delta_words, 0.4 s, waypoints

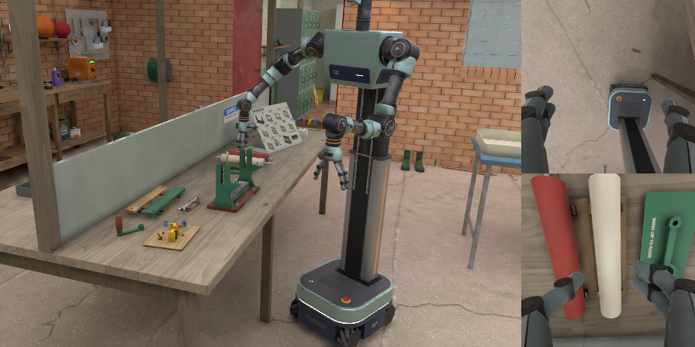R -80 686 2624, 0 100 0, -30 0 -95, 60, tips 0 -39 145, 12 38 146, -12 38 146. L 292 596 1776, 0 100 0, -67 0 74, 126, tips 0 75 145, 12 -74 147, -12 -74 147. Base. Camera 800, 1 31 95, 100 -3 0

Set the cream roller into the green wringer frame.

R left 3 down 76 away 1 tipaway 0 open 1t500500500i500500500m500500500 L near 1 tipaway 0 B500500500
